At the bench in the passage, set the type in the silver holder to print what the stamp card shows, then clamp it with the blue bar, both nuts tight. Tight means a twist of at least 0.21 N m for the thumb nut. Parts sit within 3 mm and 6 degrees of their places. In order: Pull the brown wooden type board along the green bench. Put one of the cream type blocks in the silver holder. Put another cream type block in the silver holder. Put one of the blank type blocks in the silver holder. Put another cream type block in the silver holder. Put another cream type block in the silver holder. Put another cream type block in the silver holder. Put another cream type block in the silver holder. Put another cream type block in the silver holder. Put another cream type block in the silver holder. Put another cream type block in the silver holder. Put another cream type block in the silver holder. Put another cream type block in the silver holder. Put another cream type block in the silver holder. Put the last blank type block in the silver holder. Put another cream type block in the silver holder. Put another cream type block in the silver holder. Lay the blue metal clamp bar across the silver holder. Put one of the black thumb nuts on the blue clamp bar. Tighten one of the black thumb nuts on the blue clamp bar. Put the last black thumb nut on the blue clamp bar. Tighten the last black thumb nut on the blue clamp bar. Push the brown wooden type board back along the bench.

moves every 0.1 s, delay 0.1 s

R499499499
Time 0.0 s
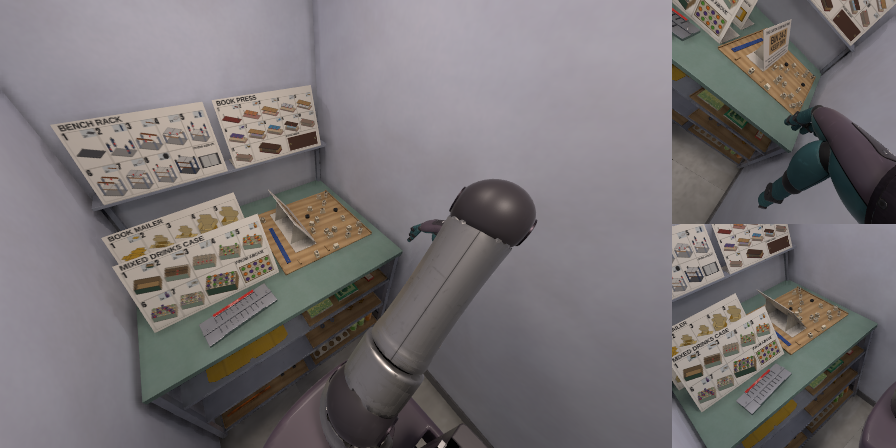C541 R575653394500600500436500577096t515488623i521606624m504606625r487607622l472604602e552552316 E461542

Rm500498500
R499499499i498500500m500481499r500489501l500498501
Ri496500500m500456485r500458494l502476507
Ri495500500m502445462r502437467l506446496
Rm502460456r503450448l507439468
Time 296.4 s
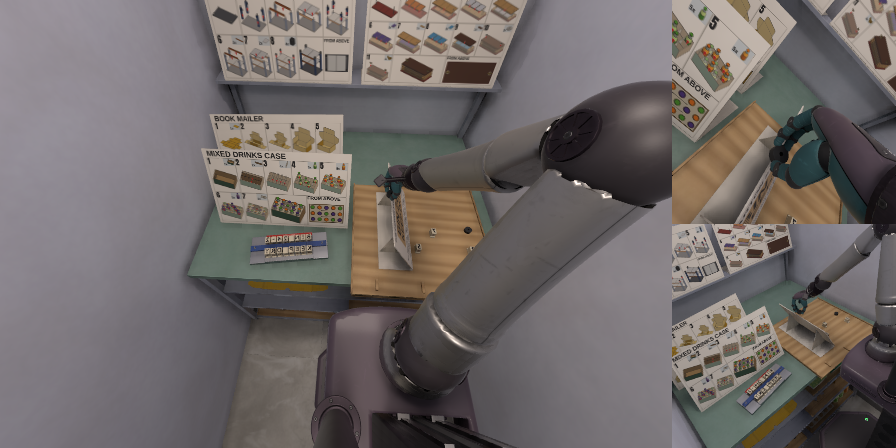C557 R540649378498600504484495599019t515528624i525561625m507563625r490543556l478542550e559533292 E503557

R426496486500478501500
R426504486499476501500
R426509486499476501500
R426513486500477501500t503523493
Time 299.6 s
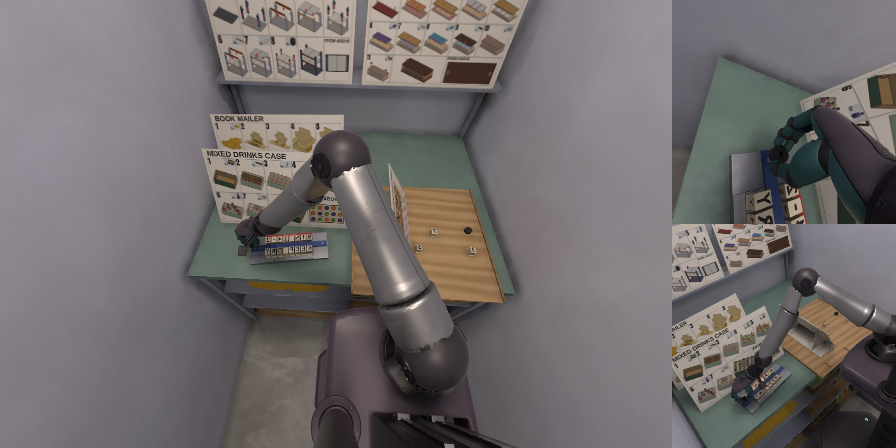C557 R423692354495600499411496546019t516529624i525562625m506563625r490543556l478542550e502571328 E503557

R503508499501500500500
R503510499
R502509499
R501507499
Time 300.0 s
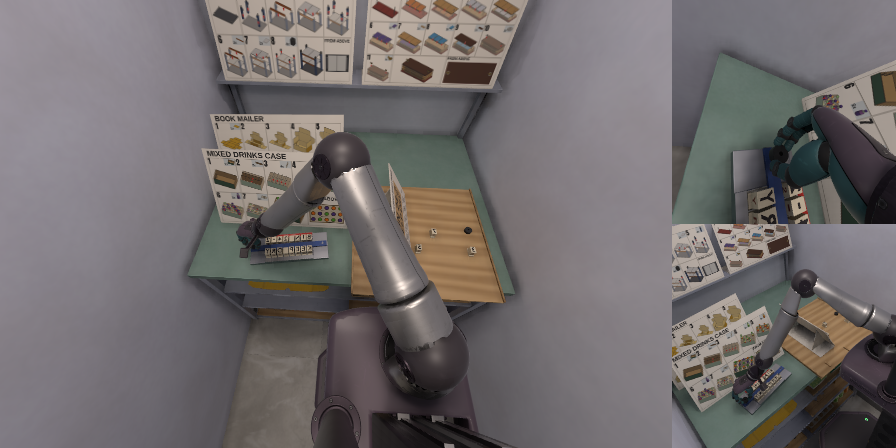C557 R424695354495600500411496546019t516529624i525562625m506563625r490543556l478542550e502573329 E503557

R501505499
R501504499
R501503499
R501503499
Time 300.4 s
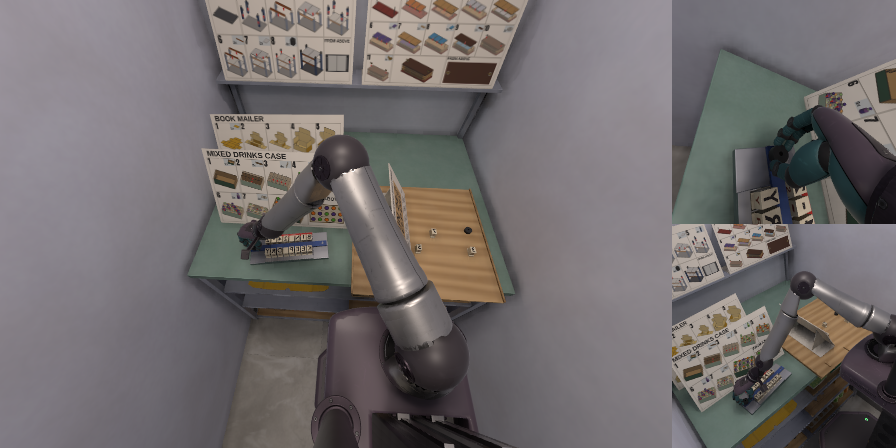C557 R424697353495600500411496546019t516529624i525562625m506563625r490543556l478542550e502575330 E503557

hold
hold
hold
R501500499500517500500
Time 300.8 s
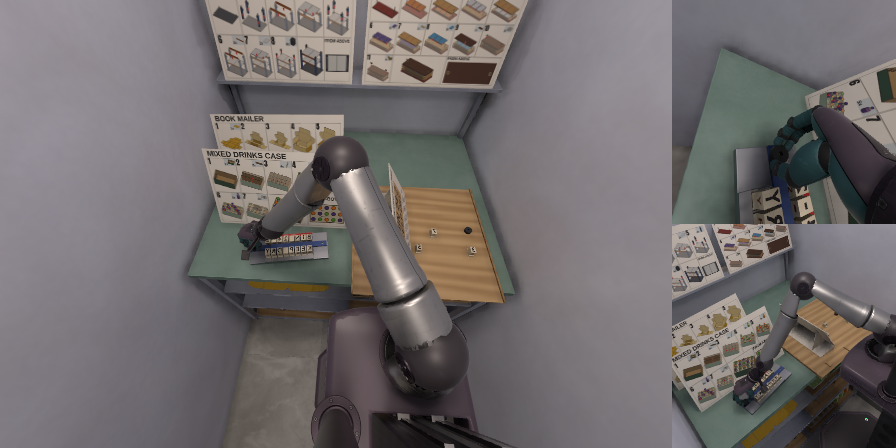C557 R423698353495600500411496546019t516529624i525562625m506563625r490543556l478542550e502575331 E503557

R501501499500534500500
R501500499500544500500t500522493i497489496
R501500499501542499500e433491429
R502500500501537499500e440498429
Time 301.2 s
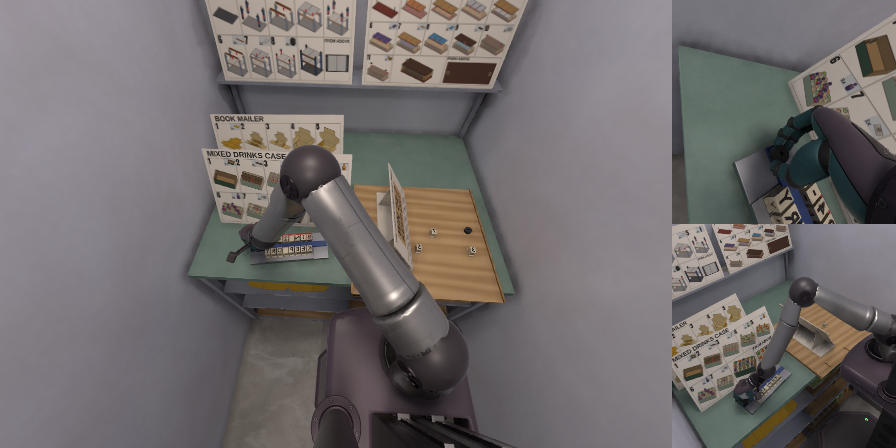C557 R423698354495600501434496575019t515529624i524562625m506563625r490543556l478542550e489571320 E503557

R501499500501533500500e455504444
R501499501501533500500e477507474
R501499501501543500500t503523492m499488495e493514503
R502499501500556499500
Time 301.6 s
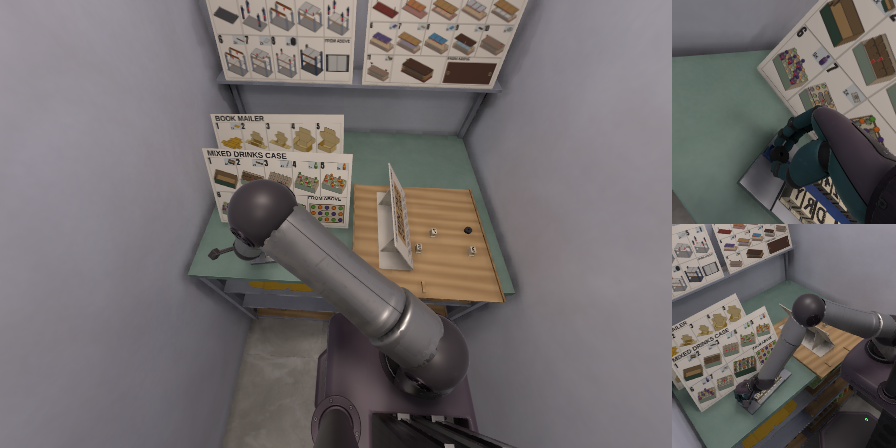C557 R423698354496600504470495595019t514528624i524561625m506563625r490543556l478542550e474571302 E503557

R503500500500565499500
R503500499499569499500
R502500498499569499500
R502500498499567500500
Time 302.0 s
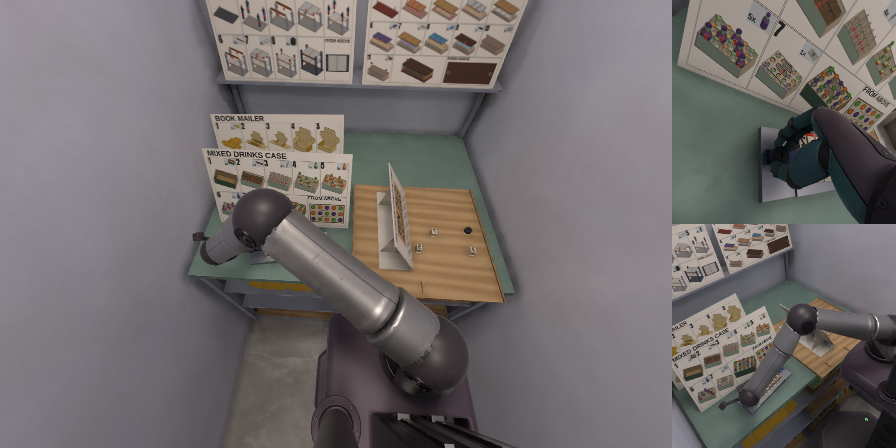C557 R424698354500600505545495589019t514527624i524560625m505562625r490543556l478542550e471580305 E503557

R502500498499548500500t503525492
R502500498499526500500
hold
R502499498
